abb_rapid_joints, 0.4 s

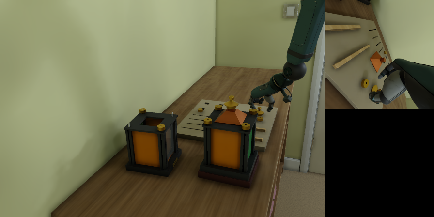R joints 79 39 129 -32 -39, 141 -487 856, -33 -29 -90, 66 -76 0, 26, tips 15 18 124, 15 76 125, 6 43 74. Torso joints 662. Base. Camera 910 433 1353, -32 -87 -38, -93 37 -6
MoveAbsJ [79.4,38.7,128.6,-31.8,-39.2], vmax, fine, tool0;
g_MoveTo 26.5;
Set_thumb [15.4,18.0,124.3];
Set_index [15.1,75.6,125.4];
Set_middle [6.0,43.4,73.8];
Set_torso [662.2];
Set_base [0.0,0.0,0.0];

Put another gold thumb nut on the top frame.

MoveAbsJ [80.5,37.6,125.7,-22.8,-23.2], vmax, fine, tool0;
g_MoveTo 26.8;
Set_thumb [15.0,17.6,124.3];
Set_index [15.0,75.2,125.4];
Set_middle [6.2,43.1,74.2];
